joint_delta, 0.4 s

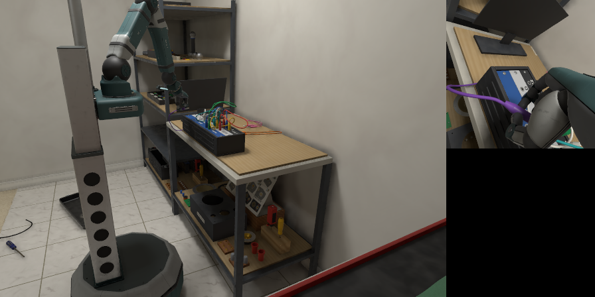R joints -35 31 135 -26 0, 421 269 951, 4 3 -100, 82 57 5, 2, tips 19 34 106, 18 58 108, 6 45 63. Torso joints 734. Base. Camera -73 -1338 1339, 40 85 -35, 91 -42 0

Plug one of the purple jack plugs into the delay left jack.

R466642510352502498t499503499i500497499m500500502 B500500500
